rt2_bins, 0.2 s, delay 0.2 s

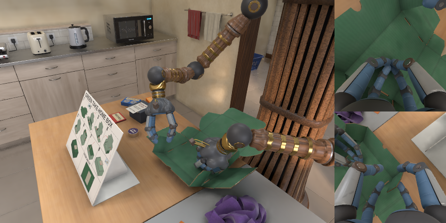R 703 -120 900, 19 48 -86, 19 -87 -45, 61, tips 0 -40 179, 39 0 179, 0 41 179, -40 0 179. L 602 34 819, 4 -53 -84, 7 -84 54, 1, tips 0 13 179, 13 3 178, 1 -8 175, -11 3 178. Base. Camera 1096 553 1487, -46 -74 -50, -85 53 -1

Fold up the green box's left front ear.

0 129 147 122 112 126 125 180 128 128 128 128 128 128 128 127 128 128 128 128 128 128 128 128 128 128 255 128 128 128 128 128 128 128 128 128 128 128 128 128 128 128
